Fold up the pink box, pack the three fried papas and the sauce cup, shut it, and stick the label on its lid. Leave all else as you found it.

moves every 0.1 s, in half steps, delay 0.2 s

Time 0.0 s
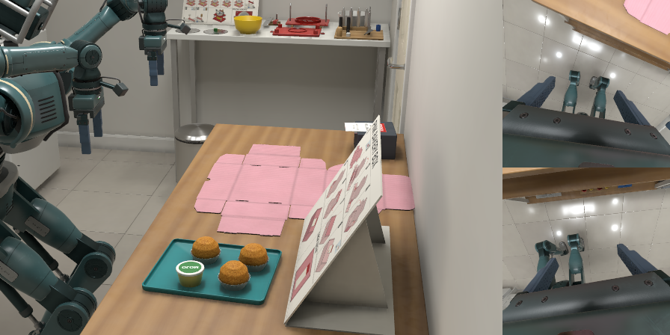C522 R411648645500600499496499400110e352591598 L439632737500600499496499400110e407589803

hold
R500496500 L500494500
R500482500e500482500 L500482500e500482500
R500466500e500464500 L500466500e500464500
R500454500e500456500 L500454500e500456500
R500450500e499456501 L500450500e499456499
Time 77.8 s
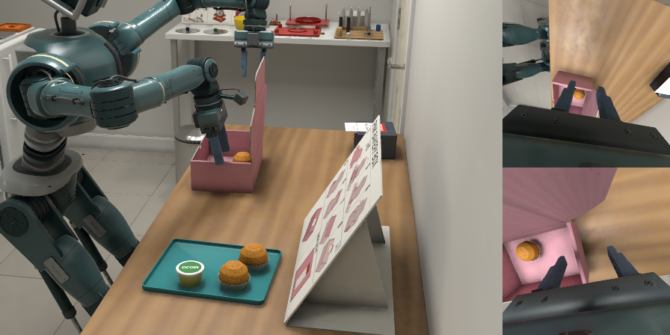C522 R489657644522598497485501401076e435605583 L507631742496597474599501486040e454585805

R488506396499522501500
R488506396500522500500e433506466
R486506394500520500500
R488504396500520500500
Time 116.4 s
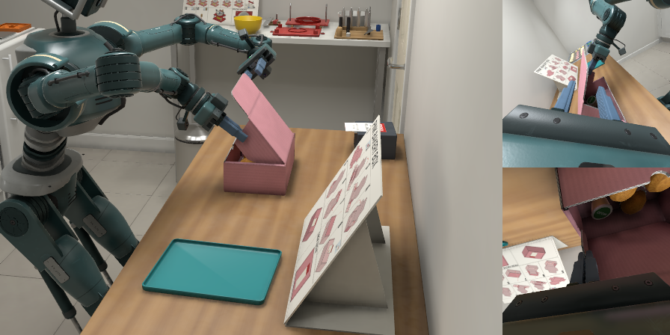C522 R503647653579560486519498598002e439591592 L506623710485509402428567517041e457613810

L496500490
hold
L500502500501500499480
hold
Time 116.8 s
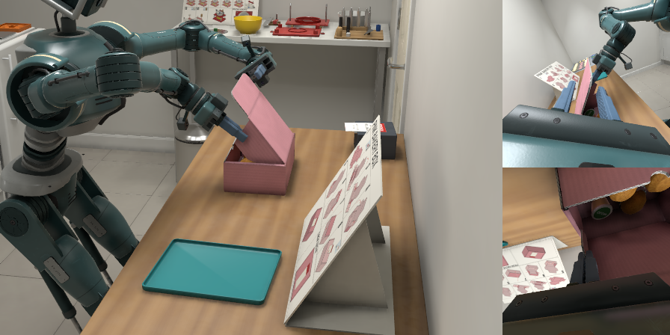C522 R503647653579560486519498598002e439591592 L505623705485500401422561512041e459616809

L501500501500500500500
hold
hold
L501500499500500500480
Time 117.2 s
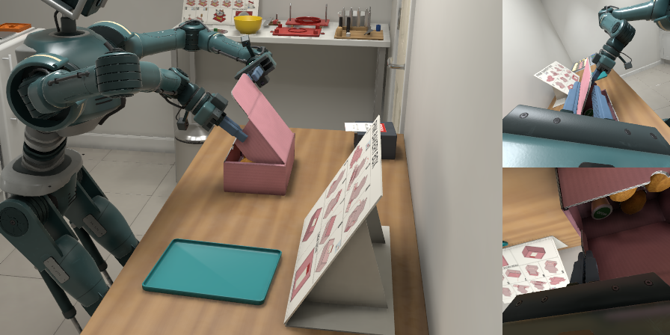C522 R503647653579560486519498598002e439591592 L505623705485500401422562512020e459616809

hold
hold
L500500500
hold
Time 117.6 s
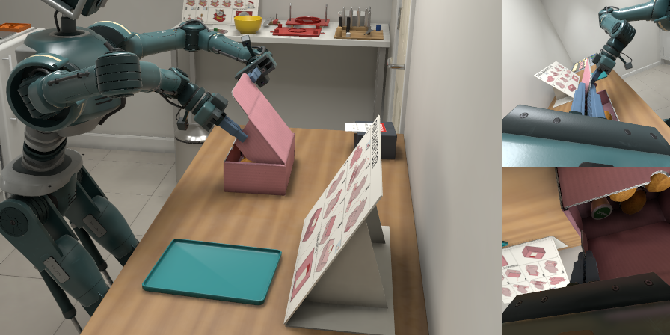C522 R503647653579560486519498598002e439591592 L505623705485500401422562512003e459616809

hold
R497502500501498501520
R492496500500498503500
R476480494497492505500
R464462487493484507500e455472473
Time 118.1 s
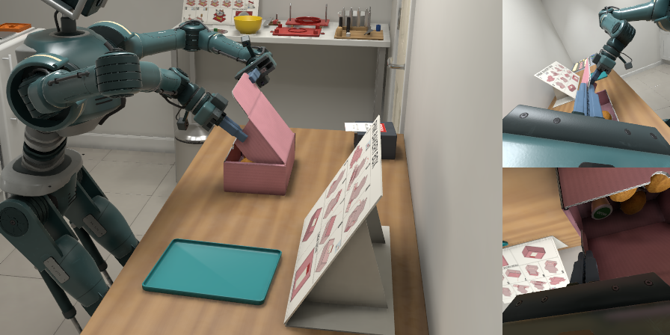C522 R503647653579560487518498598007e439591592 L505623705485500401422562512002e459616809

R473464476488480511500
R488476468488478513500
R496480463488476513500 L496504498500502494500
R498480462487476512500 L492506500498502486500
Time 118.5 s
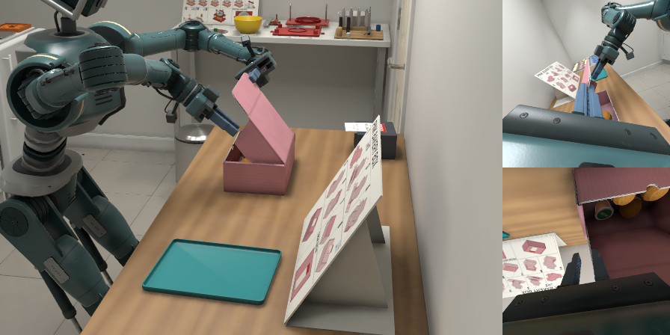C522 R497641650577564491508505600022e431587587 L505623705485500401422562512002e459616809

R499478466487476512500 L487510501497502479500e498502504
R499476474488476513500 L487512503496502474500e495502507
R498476489488474513500 L486516502496502469500
R497476500487474512500 L486518502495502464500
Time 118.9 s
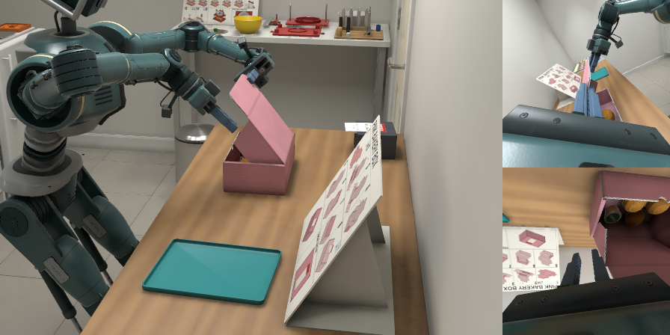C522 R496636641570571499486515598022e418586578 L503624705484500401430571511002e458616810

R500476508487476512500 L487518503494502463500
R499476514487476512500 L487518503494500463500
R499476517487476512500 L489518502494500460500
R498476518487476512500e510476518 L490520501494500460500
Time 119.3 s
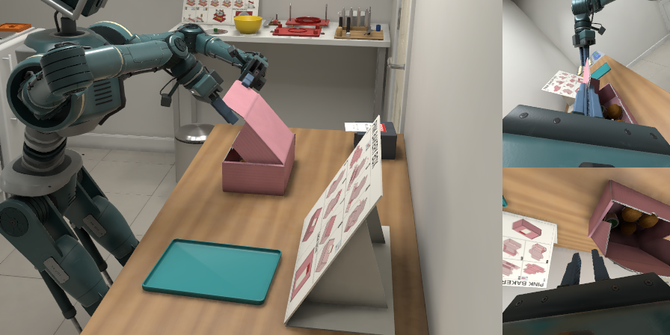C522 R496631641563577504469521593022e417585578 L501628705484500401448585508002e457619811

R499480520487476512500 L490520501495500461500
R499482520487476512540 L491520502494500463500
R500488527488476513540 L493520501494500460500
R504492537488476513540 L493520501494500460500
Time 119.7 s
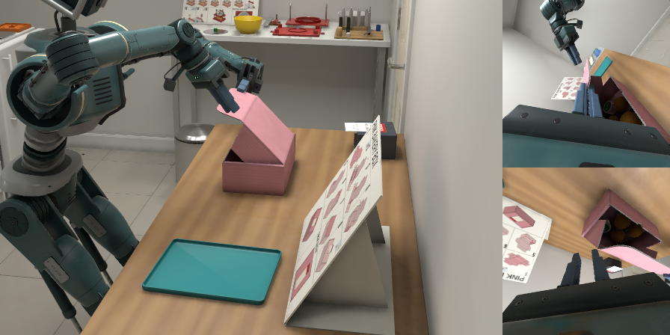C522 R496625646554584507448527581022e421580583 L498632706484500401478597503002e455624812

R506502548487476512540 L496522501495500461500
R505510557487476512540 L496522501494500463500
R508516560487476512500 L497522500495500461500
R509516561487476512500e545488556 L499520501495500461500e500508497
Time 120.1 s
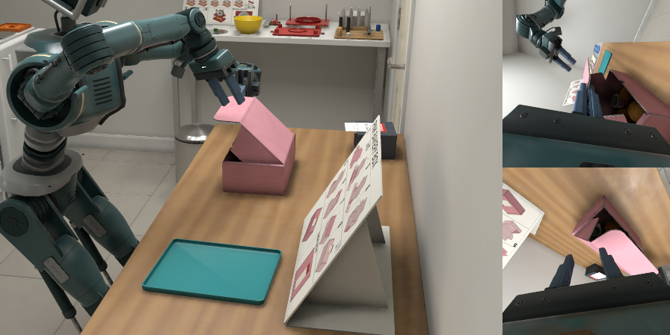C522 R496624653545589508433528569052e427577589 L497636706484500401503600499002e454627813

R508516560488476513500e542490559 L500520500495500461500
R508516560489476512500 L500520500495500461500
R508516560488476511500 L501520499495500461500
R508516560487476512500 L503520500495500461500
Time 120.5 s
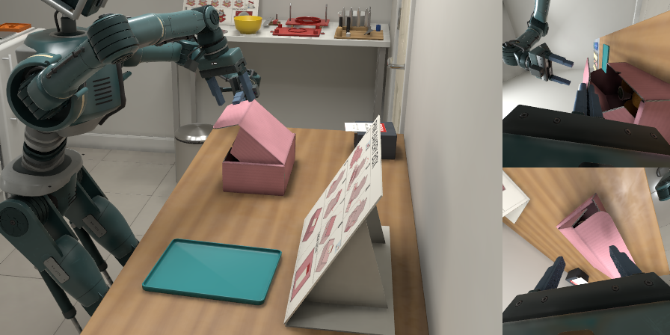C522 R498628668533594505417526550083e439575605 L496641706484500401534594494002e453630812

R508516560487476512500 L503520500495500461500
R508516560487476512500 L504520499495500461500
R507518556489476512500 L504518499495500461500
R507526547489476512500 L506518498495500461500
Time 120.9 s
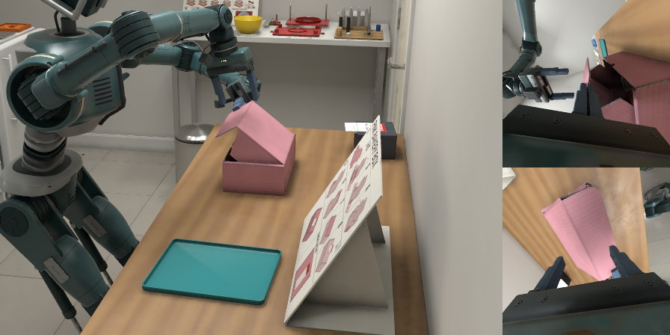C522 R500632682523597501407522531083e448576620 L497646706484500401559580490002e453634811

R512544532493484507500 L509516498495500461500
R513560518497494503500 L507516499495500464500e505506493
R511560506 L504510499498500477500e503500497
R507546502
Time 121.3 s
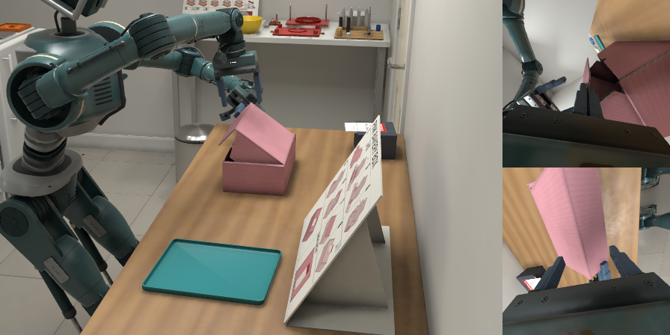C522 R502640691516599497403516516083e454582629 L498649706484499401579560487002e454638810

R503524500
hold
R500500500
R500500500500500500488
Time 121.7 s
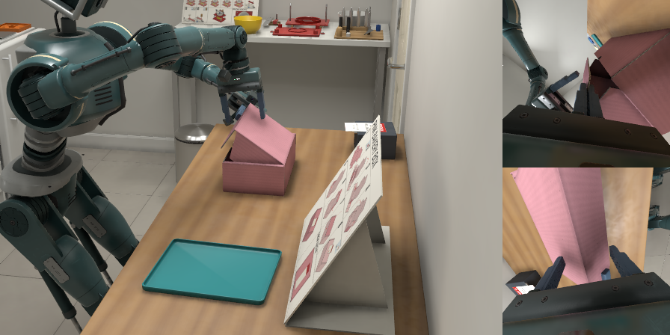C522 R503648691516599497403516516083e455585630 L499650706484499401583555486002e454638810

hold
hold
hold
L500500500501500499514
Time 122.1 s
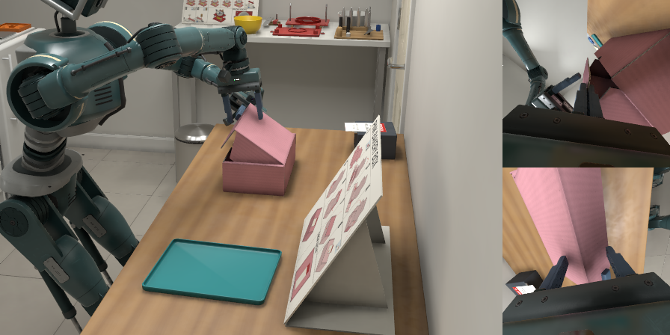C522 R503648691516599497403516516071e455585630 L499650706484499401583555486002e454638810

L496498501
L493496507
L502498536
L519500563501500499500
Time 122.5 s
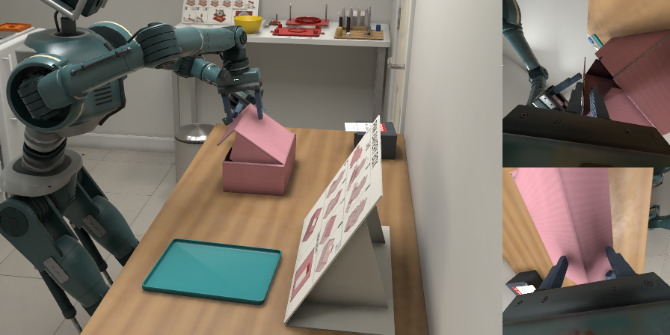C522 R503648691516599497403516516071e455585630 L498649706484500401583554486016e454638810

L543502561509502492500
L566504541517506483500
R501502499 L580504520521510479500
L587506508524510476484
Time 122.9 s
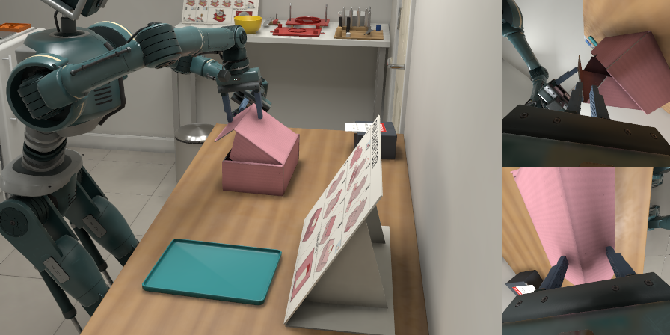C522 R503647692516599497403516516071e455585630 L504649717483505402585551488016e451635813

L585508496526508475500
L580510488526508475500e559468428
L569512481526508475500
L561514475526508475500
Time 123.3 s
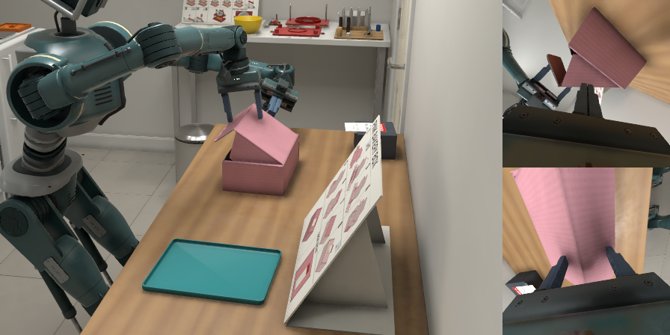C522 R503647691516599497403516516071e455585630 L524651719479529407593535490000e467630797

L557516471526508475500
L556516469524508473500
L551516468526508472500
L545518463526508475500
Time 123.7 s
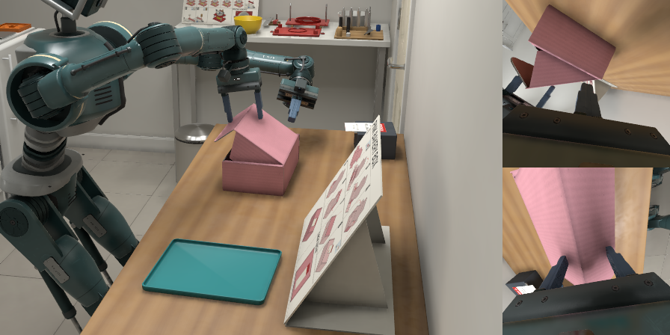C522 R503647691516599497403516516071e455585630 L536654714480547414597521489000e474625784

L527526444523506477500
L509536425520506480500
L493538423515504484500
L486532430512504487500
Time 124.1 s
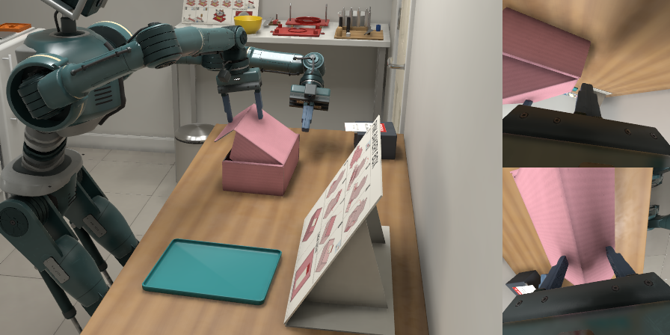C522 R503647691516599497403516516071e455585630 L543659703485564425599506486000e480621766

L481520461
L479506489
L481500506
L483500505
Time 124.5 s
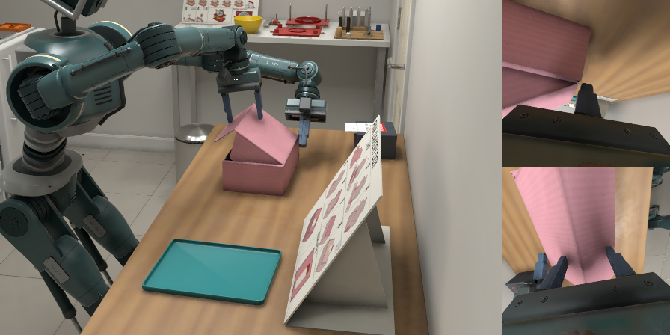C522 R503648691516599497403516516071e455585630 L540665692488571430599500483000e480622764

L487500501
L493504501
hold
hold
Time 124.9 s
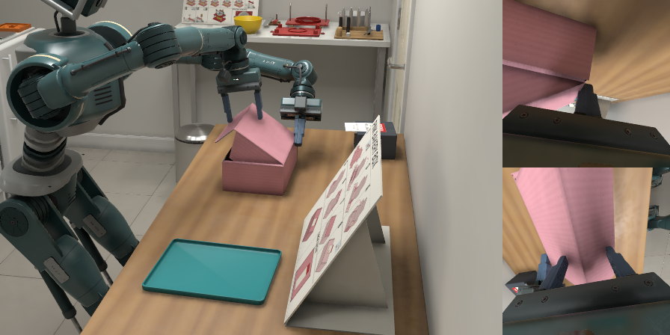C522 R503648691516599497403516516071e455585630 L538664692489571430599499484000e479621768

R510502499498504489494 L500506500501504501500
R517504498496508477488 L503506500501508501500
R517506498496506471500 L503506500500506500500
R511508498495502470493e487474503
R511506498495500470500 L500504500
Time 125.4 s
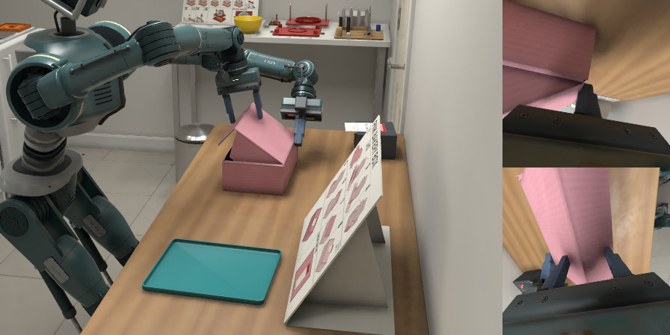C522 R504648691523597495405524519061e454583630 L538664692487571431598500481000e480621765

R511506498495500470495 L500504500
R511508498495500473500
R509508498494500476497
R506506498495500483500
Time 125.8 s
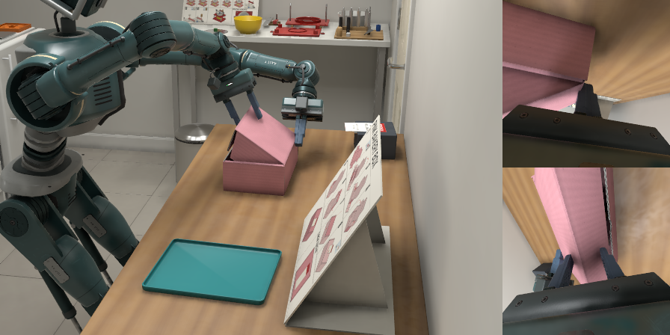C522 R506649691546588490414547518050e451577631 L538664692486571431598499480000e480621765

R504508499498500489500
R501512499498500489500
R499516499497500487503
R499518499495500486500
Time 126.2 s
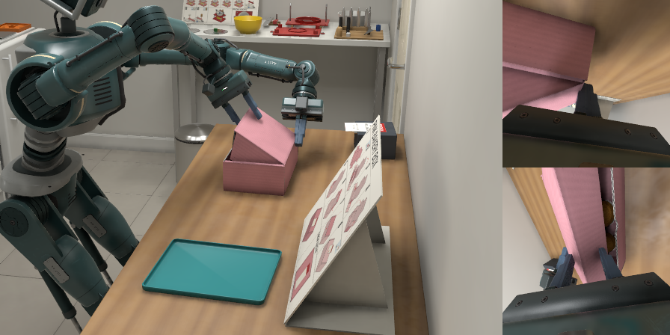C522 R507650691556582488419557517047e451576633 L538664692486571431598499480000e480621765

R497520500497500484504
R494520500498500489500
R493518501499500496505
R493512501502500509500
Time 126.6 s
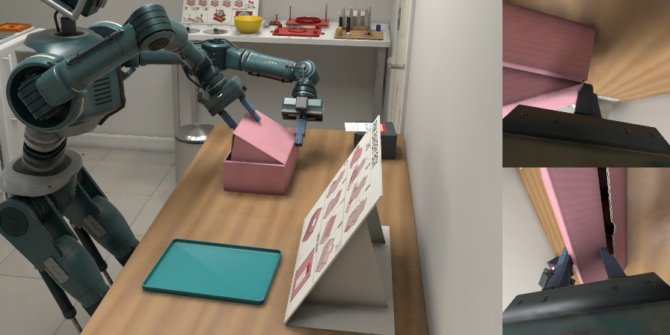C522 R506653691565575486427566515053e451576636 L538664692486571431598499480000e480621765

R493508501504500520500
R491506502504500526500
R491506502505500527508
R489508502507500529500
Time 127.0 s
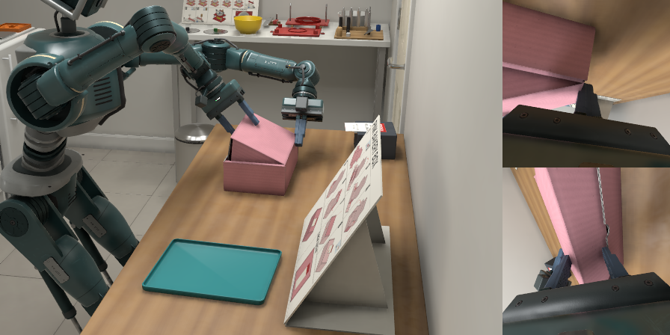C522 R504655691560579488423561516058e452577635 L538665692486571431598499480000e480621765

R490504504507500529500e506512489
R491504502503500521500
R494502502501500510500
hold
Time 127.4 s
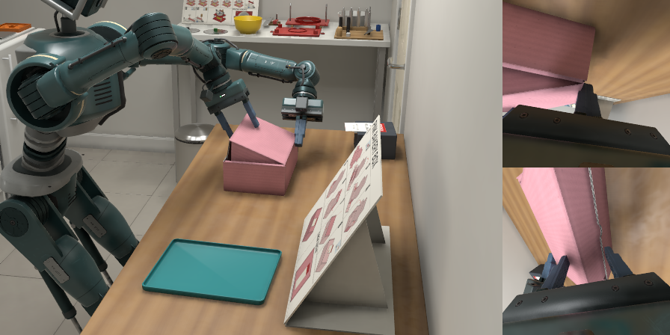C522 R502656691543590491412544519067e453580631 L538665692486571431598500480000e480621765

R496504501
hold
R496504501
R496504501501498504507
R494508502503498513500
